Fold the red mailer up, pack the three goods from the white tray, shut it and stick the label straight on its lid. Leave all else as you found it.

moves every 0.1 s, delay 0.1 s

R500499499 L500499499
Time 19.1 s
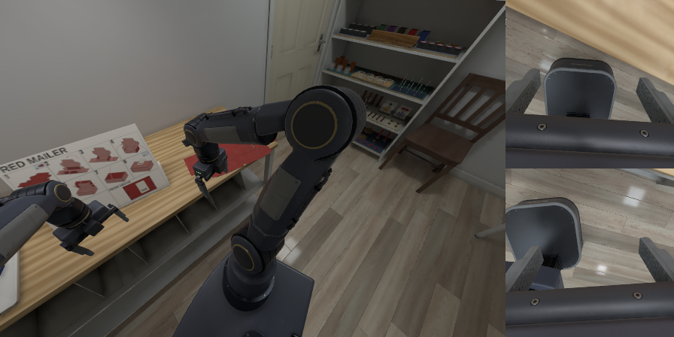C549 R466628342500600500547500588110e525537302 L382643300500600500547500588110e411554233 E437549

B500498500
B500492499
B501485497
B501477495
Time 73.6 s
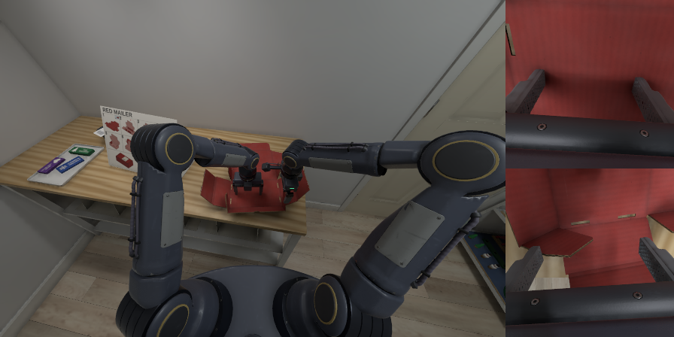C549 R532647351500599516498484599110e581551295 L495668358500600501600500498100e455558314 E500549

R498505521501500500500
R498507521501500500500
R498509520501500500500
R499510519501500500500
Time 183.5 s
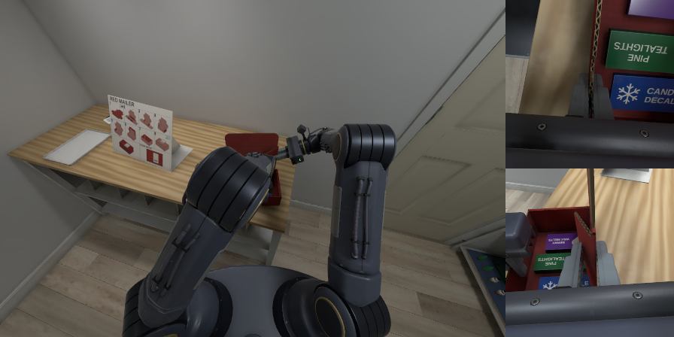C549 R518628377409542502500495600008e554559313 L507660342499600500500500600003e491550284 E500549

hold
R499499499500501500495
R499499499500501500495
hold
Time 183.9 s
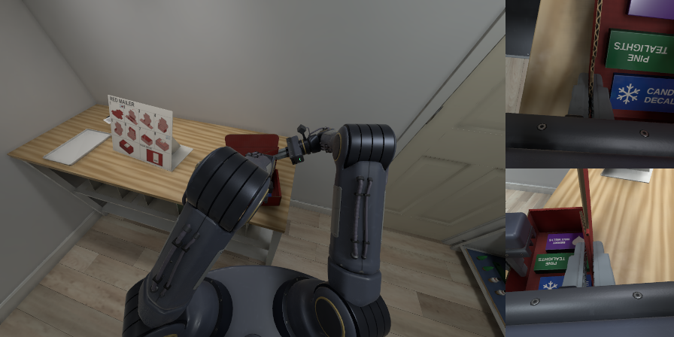C549 R518628377409542502500495600007e554559313 L507660342499600500501500600003e490550284 E500549

hold
L500500499500500499537
hold
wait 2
L499499499500500500500
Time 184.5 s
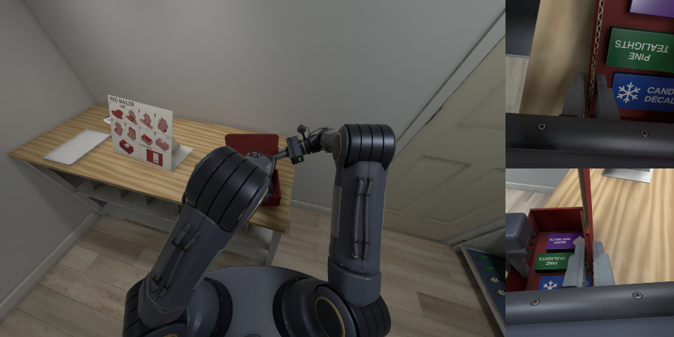C549 R517628377409542502500495600007e554559313 L507660341500600500501500600018e490550284 E500549

hold
hold
hold
L499488499
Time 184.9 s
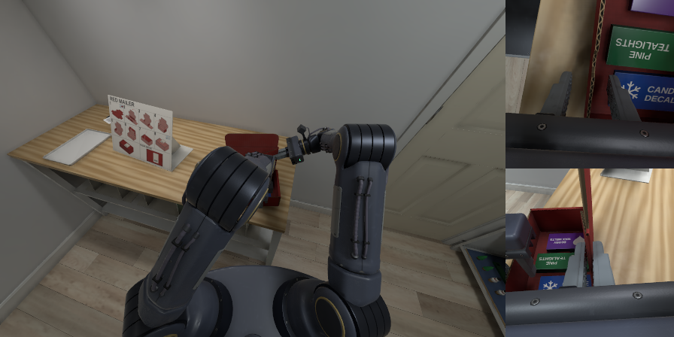C549 R517628377409542502500495600007e554559313 L507660341500600500501500600040e490550284 E500549

L499467499
L493456500500500498500
L483458502500500494500
L471470503500500490503
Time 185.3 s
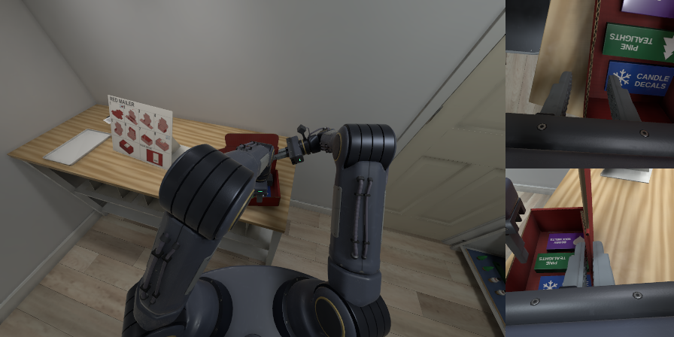C549 R517628377409542503501495600007e554559313 L505646342502600500501500600040e485546279 E500549

L461481504500500486500
L454488504500500483505
L454491504500500483500
L454490505501499483500
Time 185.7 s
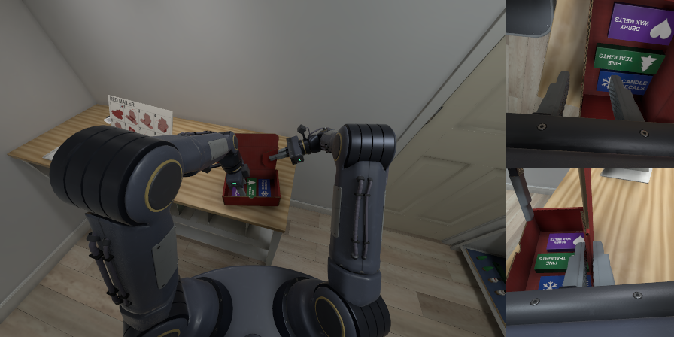C549 R518628377409542503501495600007e554559313 L488638344524597500501500600045e464538280 E500549

L454490505501499483500
L453490505501500483503
L453490505500500483500
L456490507500500483500e476508514
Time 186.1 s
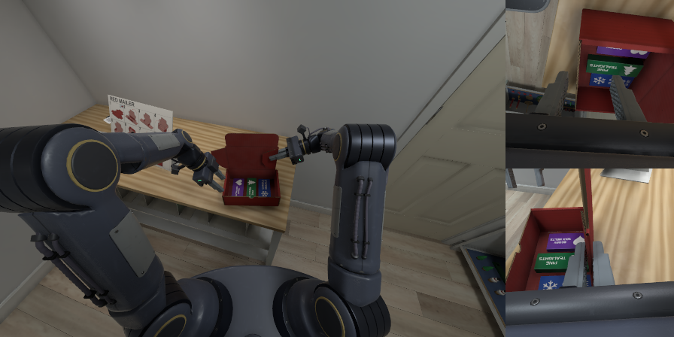C549 R518628377409542503501495600007e554559313 L468634347548588501500499600048e443537282 E500549

L459490511500500483500e482512521
L467491520500500483504
L478491532501500483500
L486491541501500483500
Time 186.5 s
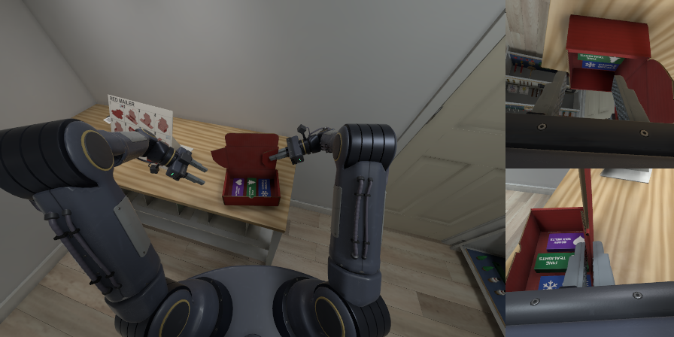C549 R518628377409542503501495600007e554559313 L452630354569572501499499600052e434542290 E500549

L490491546501500482500
L493491547500500482503
L494492547500499482500
L502495546501499485500
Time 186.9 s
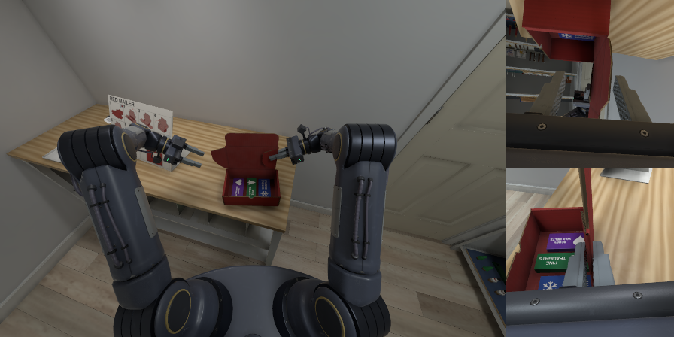C549 R518628377409542503501495600007e554559313 L447626374585552501499499600055e428557308 E500549

L514500545501499492500
L518502534
L512501516
hold
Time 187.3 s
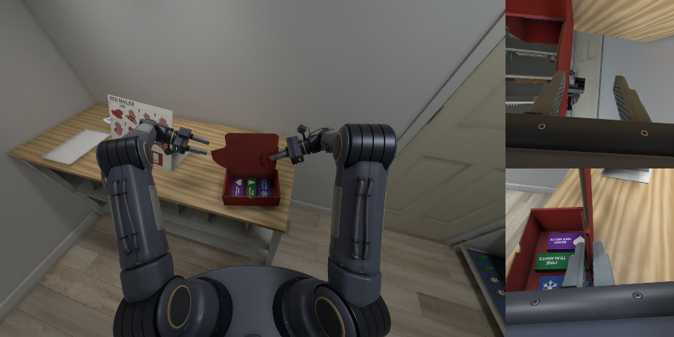C549 R518628377409542503501495600007e554558313 L451626390590543502499498600055e425572320 E500549

L502499500500500500500
hold
L501500499
hold
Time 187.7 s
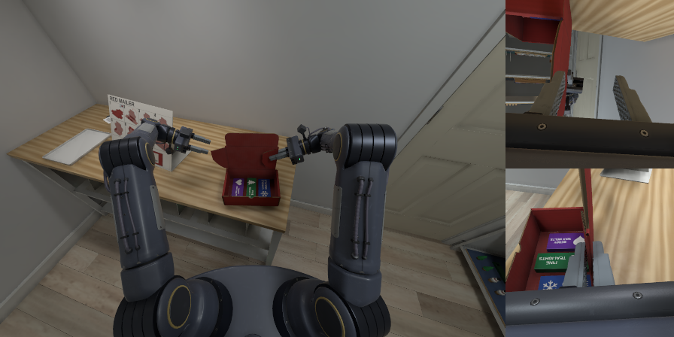C549 R518628377409542503501495600007e554558313 L452626391591542502499499600055e425573321 E500549

L502500499
L510501501499501500500
L518503503499502500500
L522504504499503500500
L520504502e512506508
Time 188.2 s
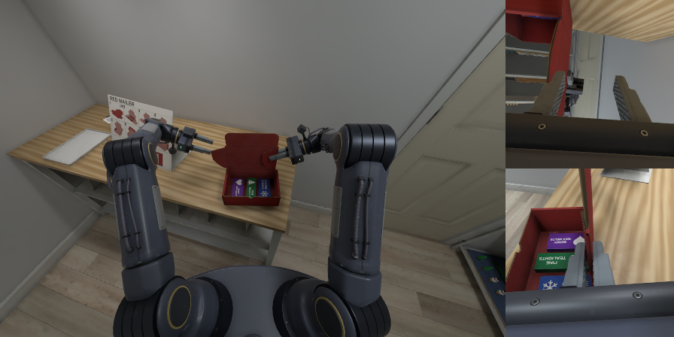C549 R518628377409542503501495600007e554558313 L456627392591542500500500600055e427574322 E500549

L511502493501501500500
L502499484503501500500
L498498479504500500500
L500498479504500500500
